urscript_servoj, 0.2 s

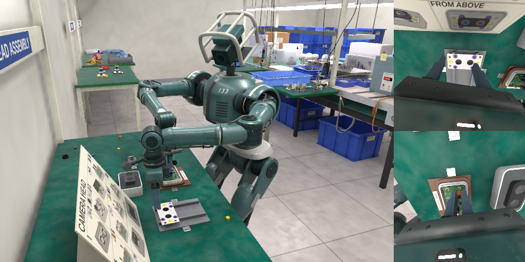R joints 97 -3 -101 77 -81 81 0, 435 95 872, 0 0 -100, 98 -20 0, 11. L joints 92 37 -92 66 -89 92 0, 579 276 895, -2 2 -100, -48 -88 -1, 63. Torso joints 316. Base. Camera 951 1004 1434, -55 -75 -36, -81 59 0
servoj([1.6898, -0.0570, -1.7575, 1.3372, -1.4063, 1.4145, -0.0026]) # right
rq_move(230) # right
servoj([1.6087, 0.6447, -1.6000, 1.1487, -1.5501, 1.6001, 0.0033]) # left
rq_move(108) # left
set_torso([0.316])
set_base([0.000, 0.000, 0.0000])

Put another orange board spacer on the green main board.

servoj([1.6887, -0.0559, -1.7586, 1.3410, -1.4081, 1.4124, -0.0047]) # right
rq_move(236) # right
